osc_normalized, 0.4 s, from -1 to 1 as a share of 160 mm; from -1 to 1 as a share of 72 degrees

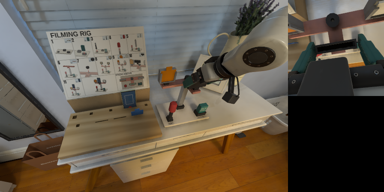R 887 13 990, 55 16 -82, 29 -96 0, 91. Base. Head 4 44. Camera 524 200 1255, 71 5 -70, 7 -100 0

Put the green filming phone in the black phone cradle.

[-0.018, -0.005, 0.050, 0.000, 0.003, 0.000, -1.00, 0.000, 0.000, 0.000, 0.000, 0.000]
